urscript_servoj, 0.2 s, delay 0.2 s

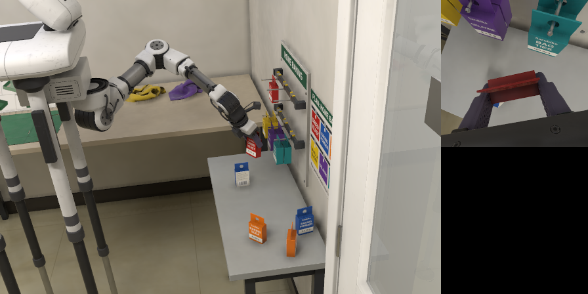R joints -53 109 106 112 -71 -69 84, 794 55 224, 42 24 -87, 50 -87 0, 55. Torso joints 677. Base. Camera 506 -1520 1093, 9 87 -48, 99 -14 -7
servoj([-0.9262, 1.8944, 1.8493, 1.9580, -1.2374, -1.1999, 1.4739])
rq_move(127)
set_torso([0.677])
set_base([0.000, 0.000, 0.0000])

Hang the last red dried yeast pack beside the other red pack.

servoj([-1.1354, 1.8881, 1.7189, 1.8697, -1.3554, -1.0818, 1.9793])
rq_move(133)
